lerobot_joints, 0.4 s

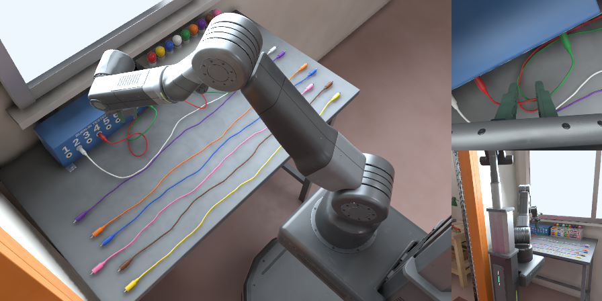R joints -26 53 66 -9 54 52, 673 195 895, 17 -6 -98, -36 -93 0, 24. Torso joints 443. Base. Camera -32 518 1847, 38 -38 -84, -71 -71 0
{"j1.pos": -25.9, "j2.pos": 52.6, "j3.pos": 66.3, "j4.pos": -9.0, "j5.pos": 54.3, "j6.pos": 52.0, "grip.pos": 22, "t1.pos": 443.4, "forward.pos": 0.0, "left.pos": 0.0, "turn_left.pos": 0.0}

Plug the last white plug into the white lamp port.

{"j1.pos": -17.7, "j2.pos": 49.4, "j3.pos": 73.6, "j4.pos": -9.9, "j5.pos": 51.1, "j6.pos": 56.5, "grip.pos": 22, "t1.pos": 443.4, "forward.pos": -0.1, "left.pos": 0.0, "turn_left.pos": 0.0}
